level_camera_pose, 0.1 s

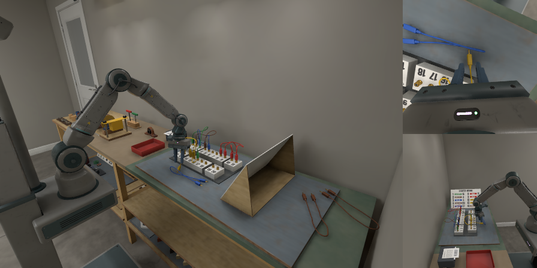R -145 557 1043, -7 98 -17, -95 -1 32, 27. Base. Camera 629, -1 36 93, 100 4 0
R464639511493598483405499532027 B500500500

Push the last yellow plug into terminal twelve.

R463640511493598480405500532027
